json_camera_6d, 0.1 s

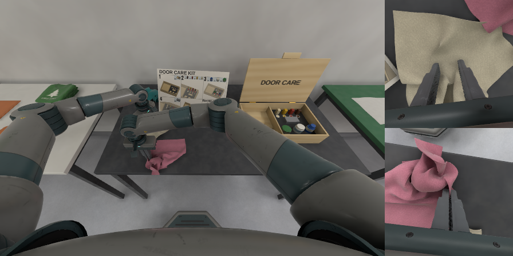R -228 150 716, 0 61 80, -100 0 0, 2. L -256 -4 851, 0 62 79, -42 71 -56, 37. Base. Head 0 52. Camera 682, 0 -62 -79
{"right": {"position": [-0.228, 0.150, 0.716], "rotation": [-0.004, 0.795, -0.606, -1.000, -0.004, 0.002], "gripper": 0.002}, "left": {"position": [-0.256, -0.004, 0.851], "rotation": [0.906, 0.333, -0.262, -0.424, 0.713, -0.558], "gripper": 0.037}, "base": [0.000, 0.000, 0.000], "head": [0.000, 0.906]}

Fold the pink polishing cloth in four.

{"right": {"position": [-0.228, 0.156, 0.710], "rotation": [-0.003, 0.786, -0.618, -1.000, -0.001, 0.004], "gripper": 0.000}, "left": {"position": [-0.259, 0.005, 0.862], "rotation": [0.905, 0.337, -0.260, -0.426, 0.713, -0.557], "gripper": 0.036}, "base": [0.000, 0.000, 0.000], "head": [0.000, 0.906]}
